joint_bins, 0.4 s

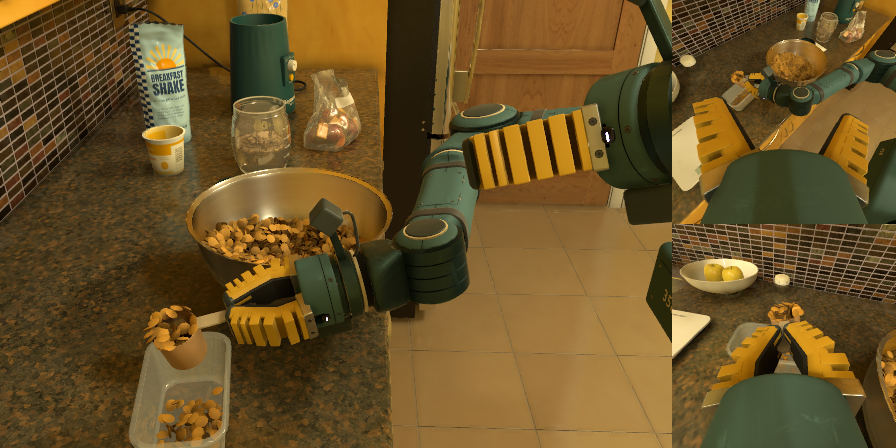R joints 31 94 71 106 -1 -66 69, 682 51 130, 96 23 -18, 26 -94 23, 1. L joints -8 -10 -10 135 65 30 64, 447 138 340, 60 -65 -46, -77 -63 -10, 87. Torso joints 166. Camera 563 569 520, 4 -87 -49, -100 -4 -1

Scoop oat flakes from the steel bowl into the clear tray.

111 98 114 122 179 126 79 0 128 128 128 128 128 128 128 255 128
